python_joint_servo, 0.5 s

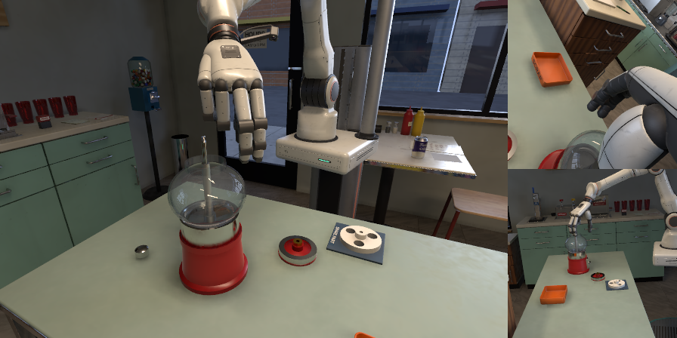R joints -3 13 100 24 56 -85, 637 153 296, 0 2 -100, 61 79 2, 98, tips 22 7 177, 33 126 178, 9 126 178, -14 57 94, -30 56 84. Torso joints 589. Base. Camera 1019 505 450, -70 -61 -38, -65 76 -1
arm.servo_j([-0.056, 0.225, 1.737, 0.421, 0.981, -1.491])
arm.gripper.move(0.098)
arm.move_thumb(0.022, 0.007, 0.177)
arm.move_index(0.033, 0.126, 0.178)
arm.move_middle(0.009, 0.126, 0.178)
arm.move_ring(-0.014, 0.057, 0.094)
arm.move_little(-0.030, 0.056, 0.084)
torso.move(0.589)
base.move(0.000, 0.000, 0.000)

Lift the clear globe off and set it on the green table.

arm.servo_j([-0.004, 0.317, 1.576, 0.332, 0.943, -1.274])
arm.move_middle(0.009, 0.127, 0.178)
arm.move_little(-0.030, 0.056, 0.085)
